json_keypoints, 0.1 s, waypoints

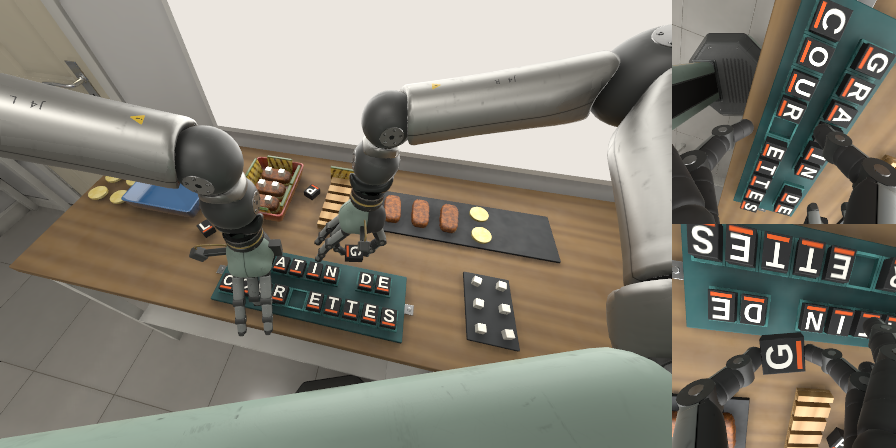R 426 -90 117, -12 12 -99, 13 99 10, 35, tips 0 -28 145, 23 78 145, 0 24 146, -23 81 144. L 374 109 129, -5 3 -100, 100 -7 -5, 57, tips 0 38 144, 23 -102 129, 0 -37 146, -23 -103 129. Base. Camera 128 -10 640, 58 -8 -81, -13 -99 0
{"right": {"points": [441.1, -104.1, 235.2, 422.7, -116.9, 114.2, 429.6, -62.9, 119.7], "thumb": [0.0, -28.1, 144.6], "index": [23.0, 78.0, 144.9], "middle": [0.0, 24.3, 146.0], "ring": [-23.0, 81.1, 144.1]}, "left": {"points": [379.9, 105.2, 248.6, 412.7, 106.5, 127.0, 336.2, 111.9, 130.6], "thumb": [0.0, 37.8, 144.4], "index": [23.0, -102.2, 129.2], "middle": [0.0, -36.7, 146.1], "ring": [-23.0, -102.9, 128.9]}, "base": [0.0, 0.0, 0.000]}

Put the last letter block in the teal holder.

{"right": {"points": [425.3, -60.9, 235.8, 412.9, -71.0, 115.3, 403.0, -33.6, 119.4], "thumb": [0.0, -17.6, 142.3], "index": [23.0, 77.3, 145.4], "middle": [0.0, 7.5, 140.9], "ring": [-23.0, 80.2, 144.5]}, "left": {"points": [390.0, 172.1, 252.5, 424.8, 179.3, 131.4, 347.0, 170.5, 133.8], "thumb": [0.0, 38.2, 144.5], "index": [23.0, -101.0, 130.0], "middle": [0.0, -36.6, 146.0], "ring": [-23.0, -102.1, 129.1]}, "base": [0.1, -0.2, 0.000]}
